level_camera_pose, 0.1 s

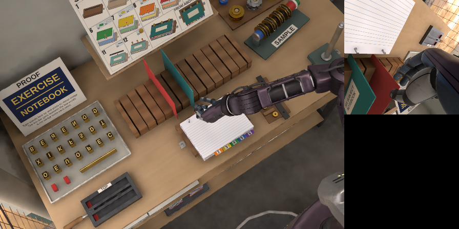R -17 1234 540, -58 42 70, -47 53 -70, 14, tips 12 26 105, 20 52 105, 5 52 105, -8 34 55, -18 32 50. Base. Camera 1413, -8 92 38, 100 9 0
R496808385442542570453553430014t500500500i500500500m500500500r500500500l500500500 B500500500

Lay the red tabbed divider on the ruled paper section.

R489806388449551569443541428014r500501499l500500499
